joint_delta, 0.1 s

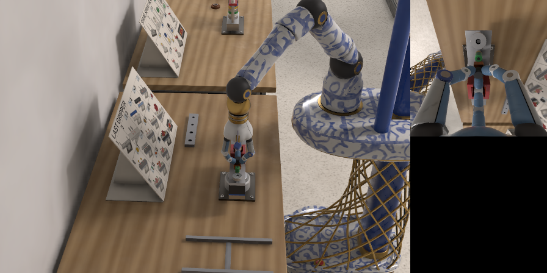R joints -46 35 -1 88 1 57 74, 422 367 1012, 0 1 -100, 86 -50 -1, 14, tips 0 -15 146, 13 7 146, -12 7 146. Torso joints 594. Base. Camera 408 1770 2142, 7 -80 -60, -100 -7 -2

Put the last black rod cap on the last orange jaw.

R500504500503500493500486t500513494i483490490m516490491 B500500500
